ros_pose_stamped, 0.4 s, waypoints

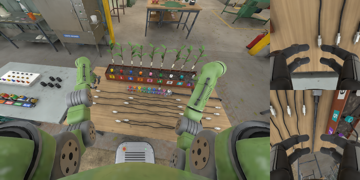R 498 -435 992, 26 -25 -93, 96 -3 28, 24, tips 18 -20 130, 18 20 130, -18 20 131, -18 -20 131. L 616 363 866, -1 0 -100, -98 19 1, 25, tips 18 20 131, 18 -21 130, -18 -20 131, -18 20 130. Base. Head 0 55. Camera 106 1 1526, 57 0 -82, 0 -100 0
right_pose: {position: {x: 0.4982, y: -0.4350, z: 0.9917}, orientation: {x: 0.719, y: 0.671, z: 0.013, w: 0.183}}
right_gripper: {position: 0.0242}
right_thumb: {thumb_x: 0.0183, thumb_y: -0.0201, thumb_z: 0.1305}
right_index: {index_x: 0.0184, index_y: 0.0201, index_z: 0.1303}
right_middle: {middle_x: -0.0184, middle_y: 0.0201, middle_z: 0.1306}
right_ring: {ring_x: -0.0184, ring_y: -0.0201, ring_z: 0.1306}
left_pose: {position: {x: 0.6158, y: 0.3634, z: 0.8657}, orientation: {x: 0.638, y: -0.770, z: -0.002, w: 0.004}}
left_gripper: {position: 0.0251}
left_thumb: {thumb_x: 0.0181, thumb_y: 0.0205, thumb_z: 0.1306}
left_index: {index_x: 0.0184, index_y: -0.0206, index_z: 0.1303}
left_middle: {middle_x: -0.0184, middle_y: -0.0200, middle_z: 0.1305}
left_ring: {ring_x: -0.0184, ring_y: 0.0203, ring_z: 0.1304}
base: {forward: 0.0000, left: 0.0000, turn_left: 0.000}
head: {pan: 0.001, tilt: 0.958}

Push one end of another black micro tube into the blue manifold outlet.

right_pose: {position: {x: 0.5036, y: -0.3991, z: 0.9016}, orientation: {x: 0.738, y: 0.672, z: 0.009, w: 0.055}}
right_gripper: {position: 0.0241}
right_thumb: {thumb_x: 0.0182, thumb_y: -0.0206, thumb_z: 0.1304}
right_index: {index_x: 0.0184, index_y: 0.0207, index_z: 0.1301}
right_middle: {middle_x: -0.0184, middle_y: 0.0201, middle_z: 0.1302}
right_ring: {ring_x: -0.0184, ring_y: -0.0200, ring_z: 0.1307}
left_pose: {position: {x: 0.6160, y: 0.3638, z: 0.8659}, orientation: {x: 0.638, y: -0.770, z: 0.001, w: 0.001}}
left_gripper: {position: 0.0249}
left_thumb: {thumb_x: 0.0182, thumb_y: 0.0207, thumb_z: 0.1304}
left_index: {index_x: 0.0184, index_y: -0.0207, index_z: 0.1301}
left_middle: {middle_x: -0.0184, middle_y: -0.0199, middle_z: 0.1306}
left_ring: {ring_x: -0.0184, ring_y: 0.0202, ring_z: 0.1305}
